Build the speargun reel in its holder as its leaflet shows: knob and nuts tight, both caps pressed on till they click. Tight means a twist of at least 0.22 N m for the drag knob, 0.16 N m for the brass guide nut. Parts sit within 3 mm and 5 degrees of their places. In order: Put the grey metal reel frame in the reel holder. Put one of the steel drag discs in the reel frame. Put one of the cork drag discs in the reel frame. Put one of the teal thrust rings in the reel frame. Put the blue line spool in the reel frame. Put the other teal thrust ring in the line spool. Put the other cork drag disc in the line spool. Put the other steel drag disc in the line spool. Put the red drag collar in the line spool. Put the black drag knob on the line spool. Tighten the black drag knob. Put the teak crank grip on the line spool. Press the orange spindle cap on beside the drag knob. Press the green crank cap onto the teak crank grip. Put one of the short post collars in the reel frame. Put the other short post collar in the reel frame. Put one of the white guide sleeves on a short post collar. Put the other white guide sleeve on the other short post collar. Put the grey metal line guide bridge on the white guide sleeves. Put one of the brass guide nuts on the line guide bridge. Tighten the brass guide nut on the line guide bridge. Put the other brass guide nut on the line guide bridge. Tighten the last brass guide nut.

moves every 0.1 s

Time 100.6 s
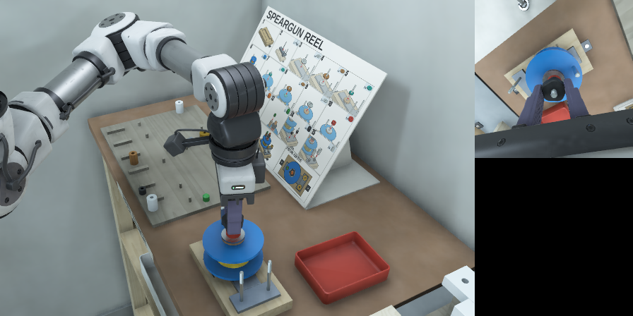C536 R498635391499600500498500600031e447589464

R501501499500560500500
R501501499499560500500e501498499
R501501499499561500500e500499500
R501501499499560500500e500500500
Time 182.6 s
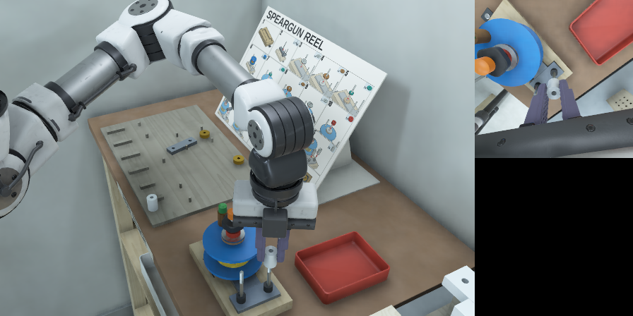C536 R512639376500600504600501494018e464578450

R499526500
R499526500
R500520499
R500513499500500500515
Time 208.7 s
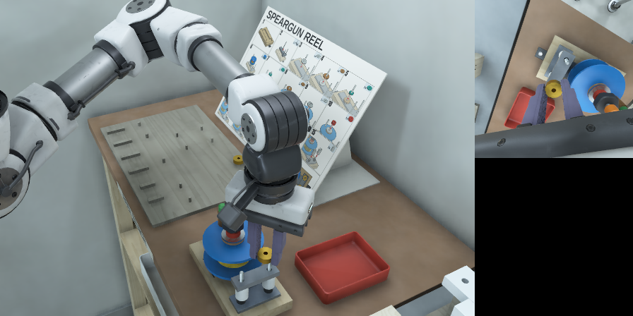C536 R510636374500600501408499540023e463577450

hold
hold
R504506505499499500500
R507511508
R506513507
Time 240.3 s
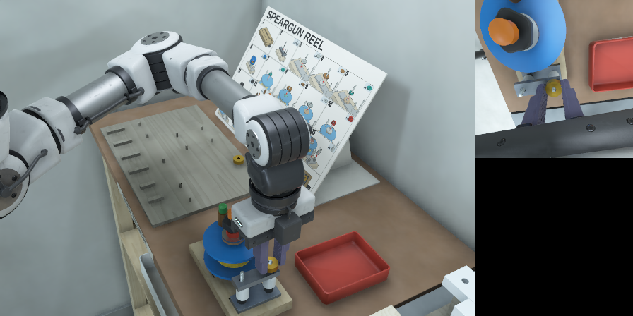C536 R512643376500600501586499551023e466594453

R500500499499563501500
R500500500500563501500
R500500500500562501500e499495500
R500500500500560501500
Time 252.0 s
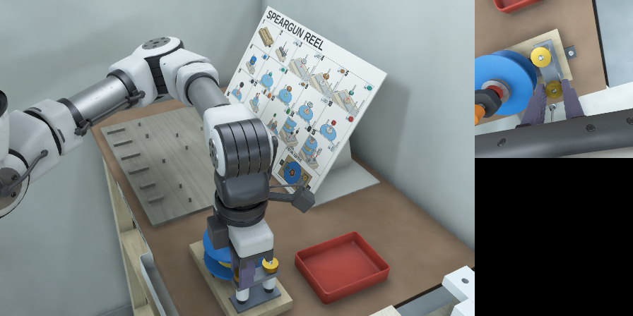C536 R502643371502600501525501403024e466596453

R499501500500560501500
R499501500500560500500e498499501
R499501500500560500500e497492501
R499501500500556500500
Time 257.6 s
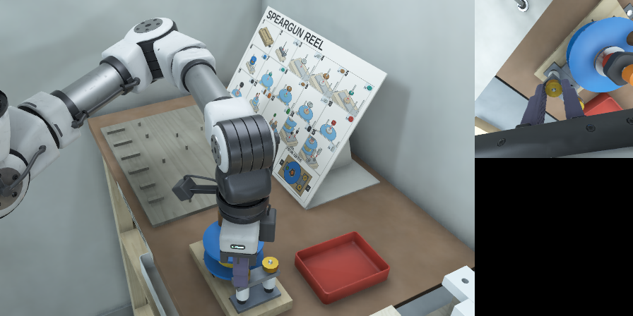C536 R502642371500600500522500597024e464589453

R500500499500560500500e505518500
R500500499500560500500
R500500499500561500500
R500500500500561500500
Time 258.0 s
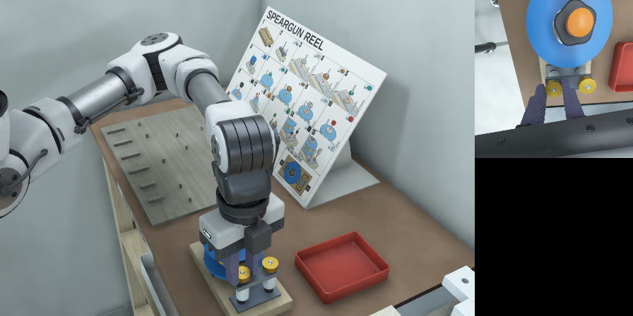C536 R502642371500600500588499548024e466595453

R500500500500561500500e501506500
R500500500500561500500e499496500
R500500499500561500500
R500500499500561500500
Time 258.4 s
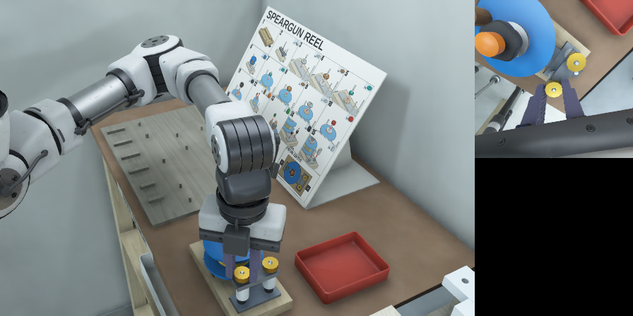C536 R502642371501600500594500466024e466596453

R500500499500561500500e502505499
R500500500500560500500e499495500
R500500500500560500500
R500500500500561500500
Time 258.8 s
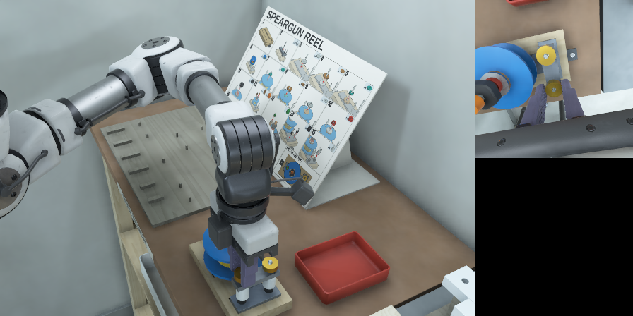C536 R502642371501600500538500407024e466597453

R500500500500561500500e500498499
R500500500500561500500e499492499
R500500500500561500500
R500500500500557500500
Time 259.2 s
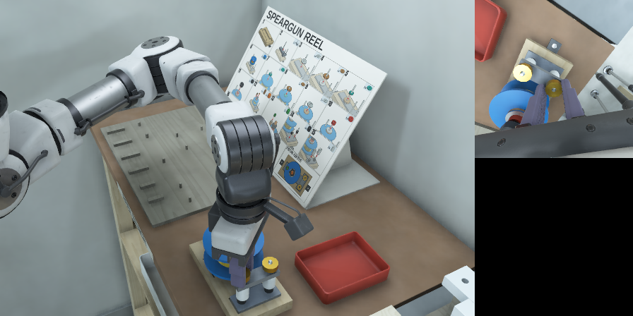C536 R502642371501600500455500411024e466597453

R500500500500537500500
R500500500500515500500
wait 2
R500500500500500500515
R500500500500500500507
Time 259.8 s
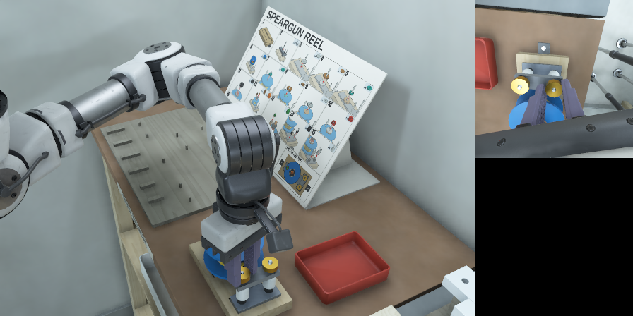C536 R502643371500600500428500430024e466599453

hold
hold
hold
hold
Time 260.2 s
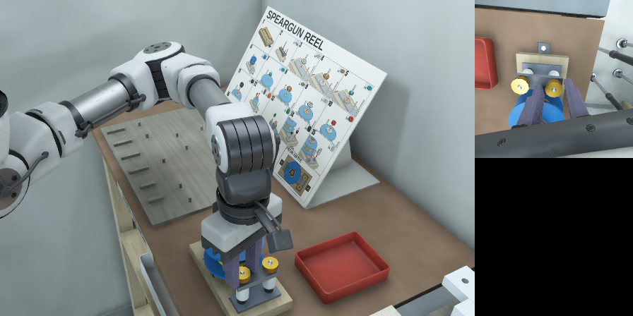C536 R502643371500600500429500430031e466599453

R500500500500496500500
R500500500500477500500
R500500500500455500500
R500500500500442500500
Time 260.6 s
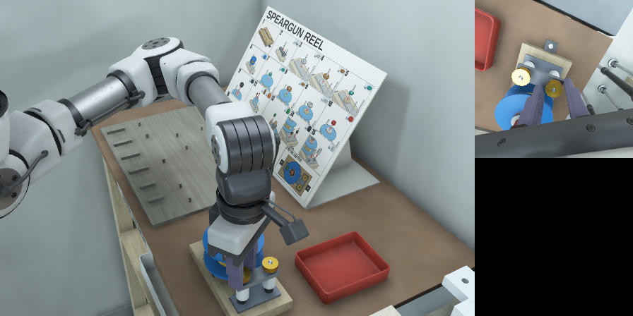C536 R502643371501600500462500407031e466597453

R500500500500439500500
R500500500500439500500
R500500500500440500500
R500500500500440500500
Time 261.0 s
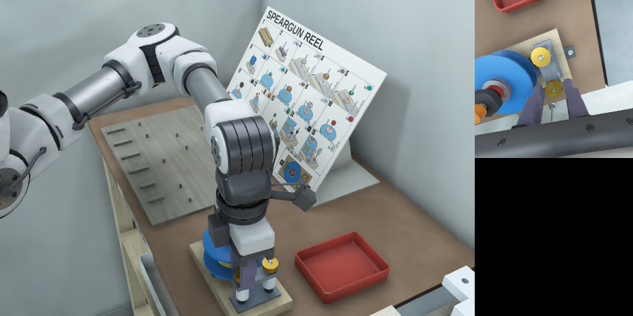C536 R502643371501600501534500406031e465590453

R500500500499439500500
R500499500499439500500
R500500500500439500500
R500500500500440500500
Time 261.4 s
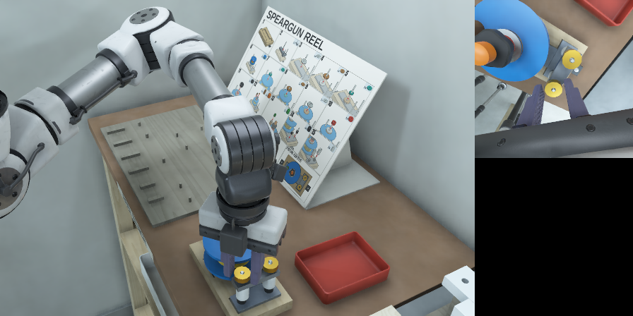C536 R502643371500600501596500474031e463583452

R500500500500440500500
R500499500499439500500
R500500500500439500500e496487498
R500500500500439500500e499499501
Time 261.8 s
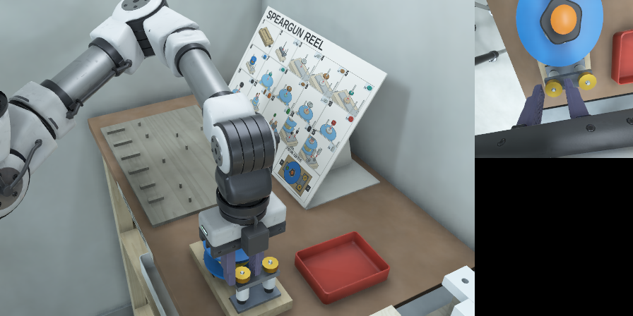C536 R502643371500600500584499555031e461576451

R500500500500440500500
R500500500500440500500e501505502
R500500500500439500500
R500500500500439500500e500502501
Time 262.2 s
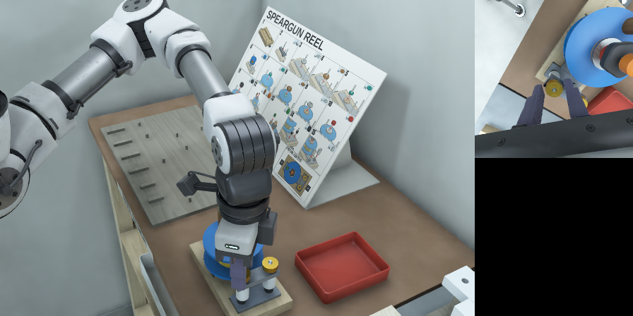C536 R502643371500600500525500597031e461577451

R500500500500439500500e500501500
R500500500500440500500
R500500500500440500500e500501500
R500499500500439500500e500500500
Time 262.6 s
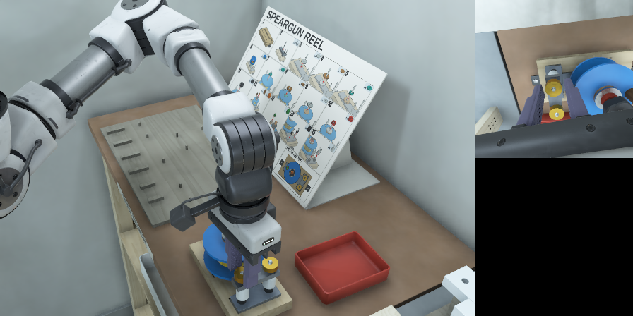C536 R502642371500600500444500583031e461576451

R500500500500439500500e502505501
R500500500500439500500e501501500
R500501500500443500469
R500500500500463500500
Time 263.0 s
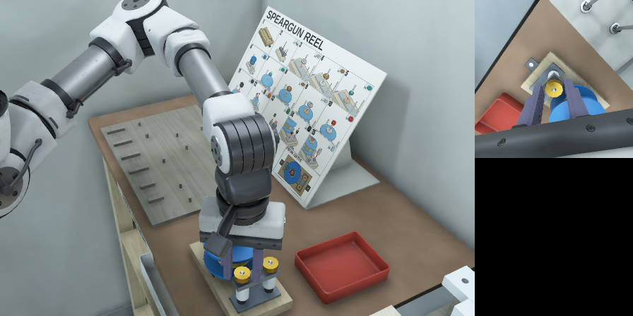C536 R502643371501600500400501507031e461576451

R500500500500485500500
hold
hold
hold
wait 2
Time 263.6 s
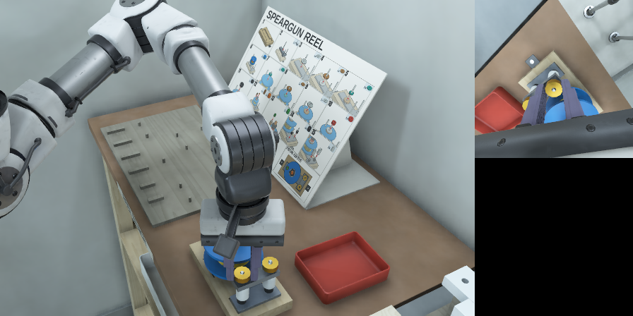C536 R502642371501600500400501501024e460574451

R500500500500523500500
R500500500500547500500e505519504
R500500500500560500500
R500500500500560500500
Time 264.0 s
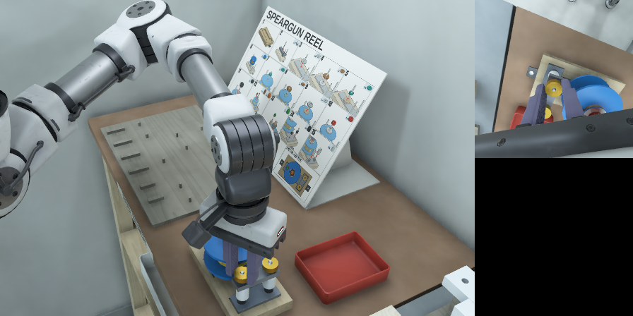C536 R502642371500600500419500559024e462580452

R500500500500560500500
R500500500500561500500e505520502
R500500500500561500500
R500500500500561500500
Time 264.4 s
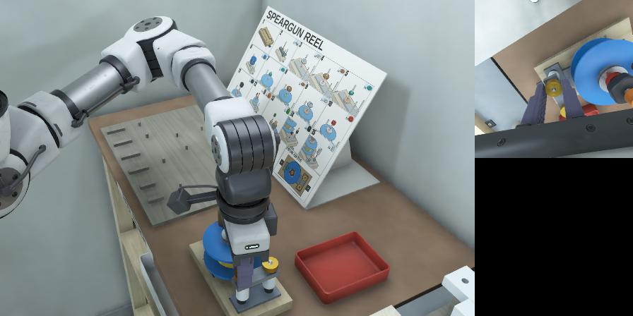C536 R502642371500600500491500600024e464587453

R500500500500561500500
R500500500500561500500e504519501
R500501500500560500500
R500501500500560500500
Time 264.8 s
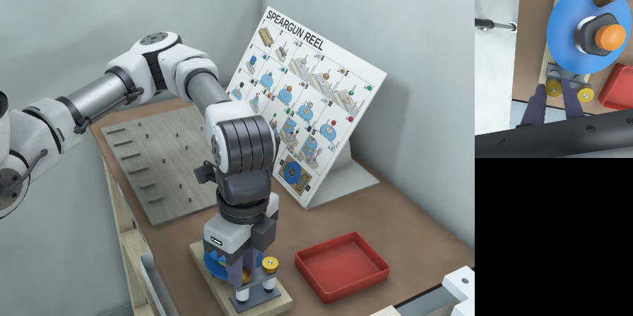C536 R502642371500600500568500573024e465594453

R500501500500561500500
R500501500500561500500
R500500500500561500500e499498501
R500501500500561500500
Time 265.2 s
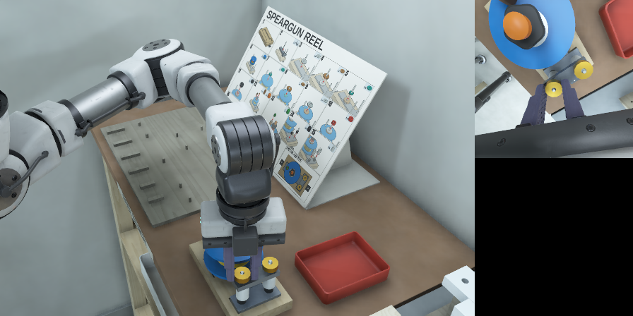C536 R502643371500600500600500497024e466597453

R500501500500561500500
R500501500500561500500e500504501
R500501500500560500500e499492499
R500501500500560500500
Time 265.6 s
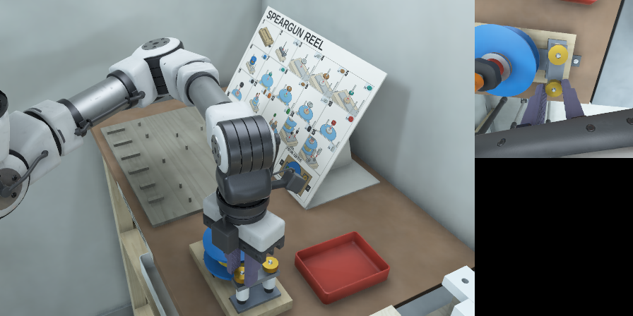C536 R502643371500600500565500424024e466597453

R500501500500561500500
R500501500500561500500e502507499
R500501500500561500500e499494500
R500501500500561500500
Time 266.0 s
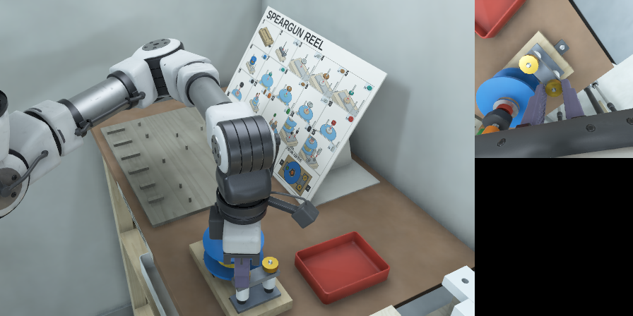C536 R502643371500600500485500401024e466597453

R500501500500561500500
R500500500500557500500
R500500500500537500500
R500500500500515500500
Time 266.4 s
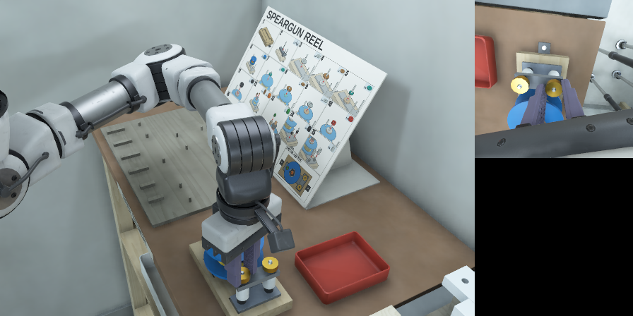C536 R502643371500600500429500430024e467600453

hold
hold
R500500500500500500515
R500500500500500500507
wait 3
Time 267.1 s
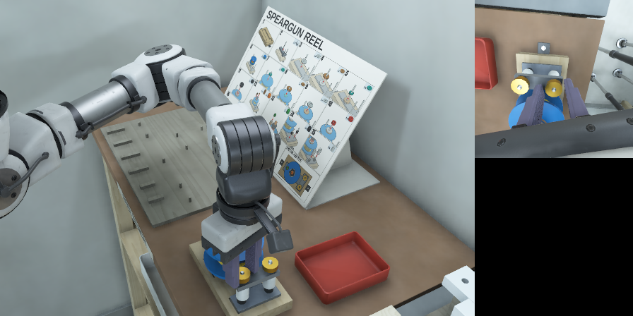C536 R502643371500600500429500430031e467600453

hold
R500500500500496500500
R500500500500477500500
R500500500500455500500
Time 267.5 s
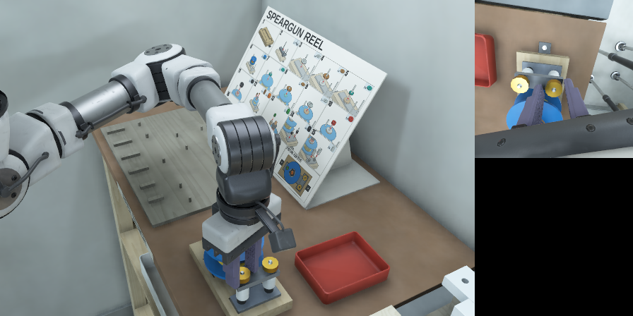C536 R502643371500600500432500427031e466599453

R500500500500442500500
R500500500500440500500
R500500500500439500500
R500500500500439500500
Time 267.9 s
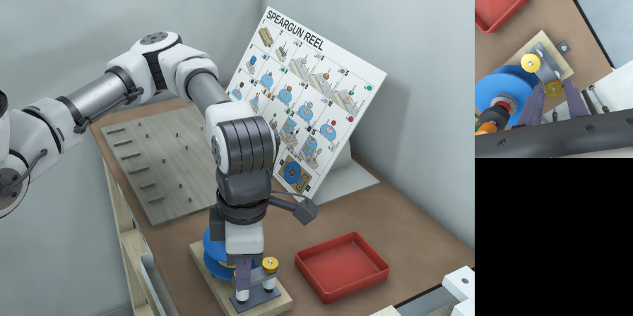C536 R502643371500600500514500401031e465593453

R500500500500439500500
R500500500500440500500
R500500500500440500500
R500500500500439500500
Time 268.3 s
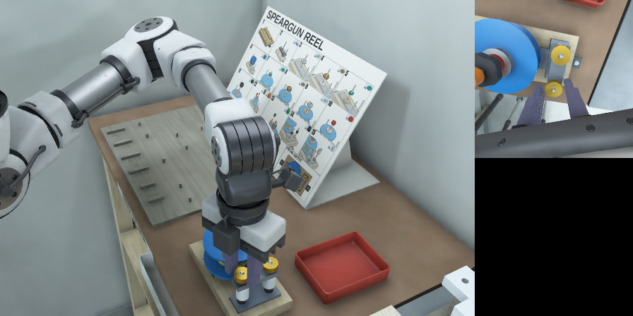C536 R502643371500600501583500445031e464587453

R500500500499439500500
R500500500499439500500
R500500500500440500500
R500500500500440500500
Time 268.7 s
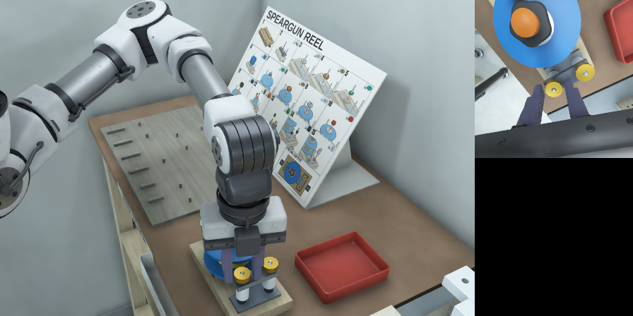C536 R502643371500600500597500526031e462579452

R500500500500439500500e497490498
R500500500500439500500e500500500
R500500500500439500500
R500500500500440500500e500501500
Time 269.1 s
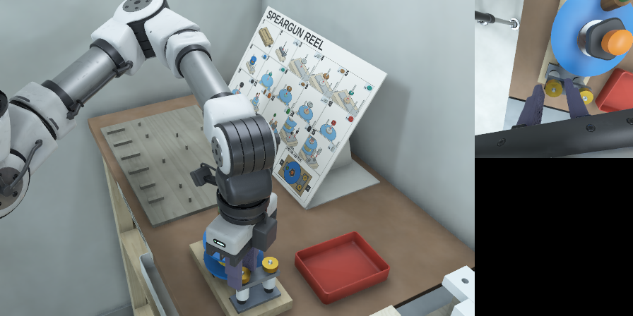C536 R502643371500600500554500584031e461576451

R500499500500440500500e500500500
R500500500500439500500e501505501
R500500500500439500500e501501499
R500500500500439500500
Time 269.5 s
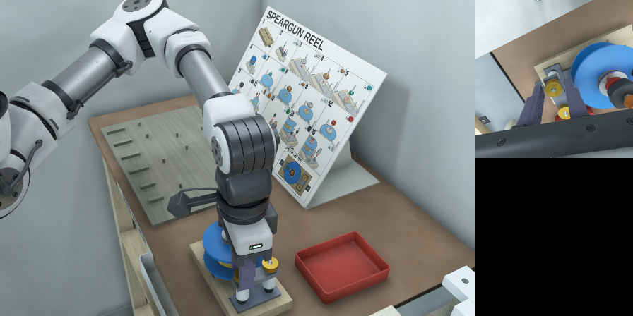C536 R502643371500600500472500596031e461577451

R500500500500440500500e501501500
R500500500500439500500e501501499
R500501500500439500500
R500500500500443500469
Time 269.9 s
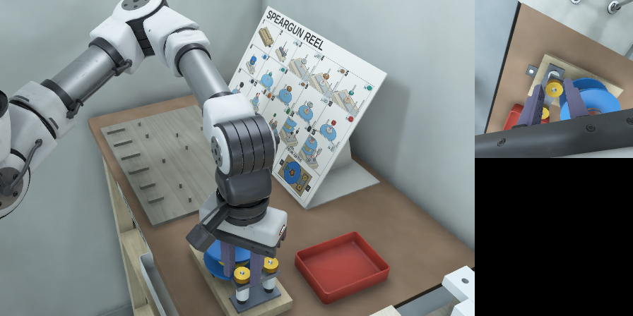C536 R502643371501600500406501533031e461575451

R500499500500463500500
hold
hold
R500500500500500500500
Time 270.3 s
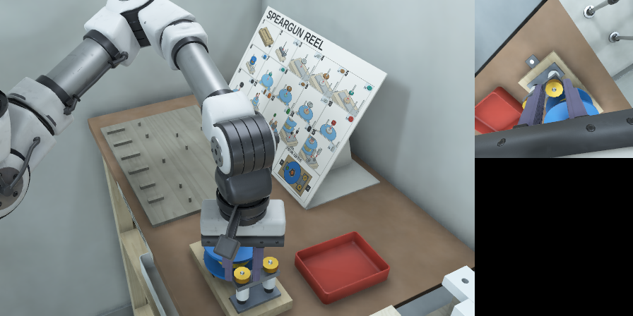C536 R502643371500600500400500501025e459571450

R500500500
hold
hold
R500500500500523500500
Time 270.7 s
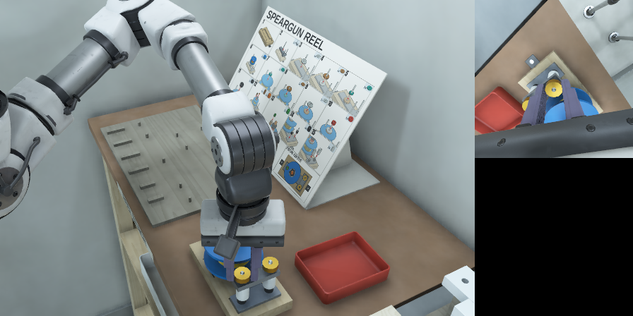C536 R502643371500600500400500503024e459571450

R500500500500547500500e506520505
R500500500500560500500
R500500500500561500500
R500500500500561500500
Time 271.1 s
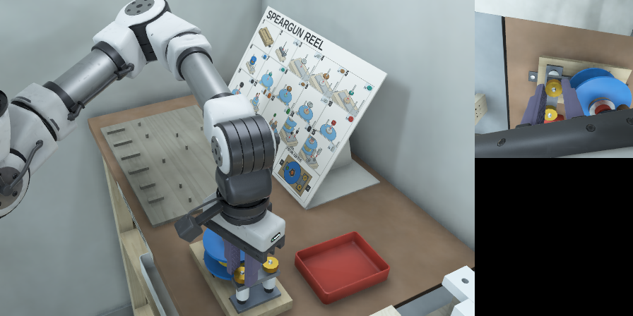C536 R502643371500600500434500575024e462579452

R500500500500561500500
R500500500500560500500e505521503
R500500500500560500500
R500500500500561500500
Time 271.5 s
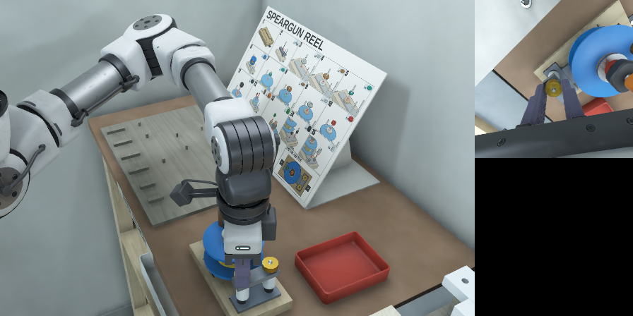C536 R502643371500600500512500599024e464586453

R500500500500561500500
R500500499500561500500
R500500499500561500500e504519501
R500500499500561500500
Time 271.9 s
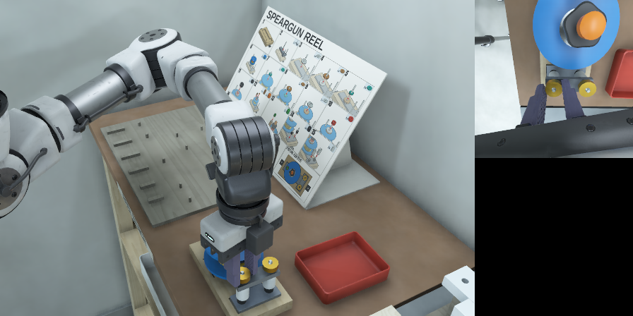C536 R502643371501600500582499557024e465593453

R500500500500560500500
R500500500500560500500
R500500500500561500500
R500500500500561501500e499496501
